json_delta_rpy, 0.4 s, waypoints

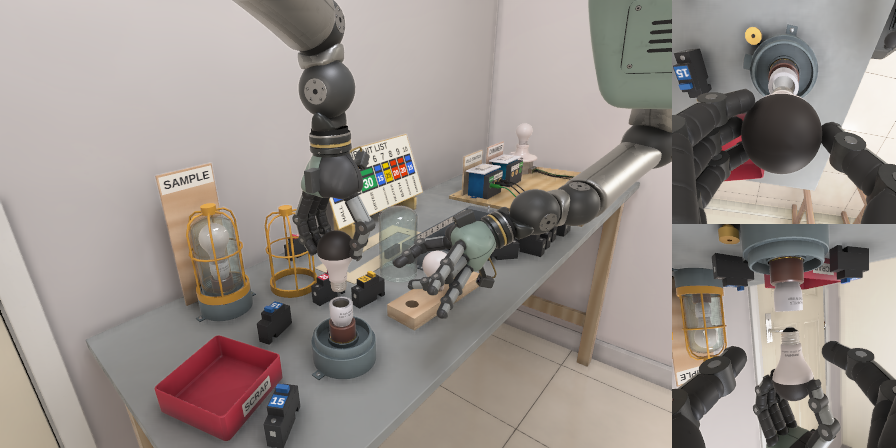R 346 116 149, 61 71 -34, -76 65 -1, 57, tips 0 -38 145, 23 100 131, 0 36 146, -23 99 132. L 420 213 221, 1 0 -100, -100 -2 -1, 55, tips 0 36 145, 23 -30 146, 0 -37 147, -23 -32 146. Base. Camera 34 656 494, 61 -70 -38, -77 -63 -6

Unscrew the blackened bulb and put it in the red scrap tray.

{"right": {"position": {"x": -0.2, "y": 0.7, "z": -0.3}, "thumb": {"thumb_x": 0.0, "thumb_y": -1.0, "thumb_z": 0.2}, "index": {"index_x": 0.0, "index_y": 3.3, "index_z": -3.2}, "middle": {"middle_x": 0.0, "middle_y": 0.7, "middle_z": -0.3}, "ring": {"ring_x": 0.0, "ring_y": 3.8, "ring_z": -3.7}}, "left": {"position": {"x": 54.5, "y": 119.8, "z": -42.5}, "rotation": {"roll": -13.2, "pitch": 1.3, "yaw": -7.6}, "grip": 0.32, "thumb": {"thumb_x": 0.0, "thumb_y": -8.0, "thumb_z": -1.2}, "index": {"index_x": 0.0, "index_y": 0.4, "index_z": -0.1}, "middle": {"middle_x": 0.0, "middle_y": 8.3, "middle_z": -1.1}, "ring": {"ring_x": 0.0, "ring_y": 1.1, "ring_z": -0.5}}, "base": {"forward": -0.1, "left": 0.1, "turn_left": 0.0}}
